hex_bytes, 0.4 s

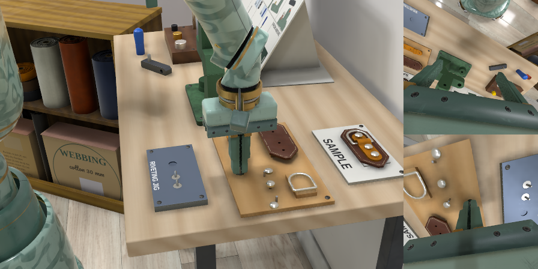R 43 482 686, 0 100 0, -99 0 -17, 3. L -129 266 964, 0 100 0, -42 0 91, 110. Camera 499, -2 52 85, 100 4 0

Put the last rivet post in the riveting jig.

7D68686BB800800800FFF800800800800800800000
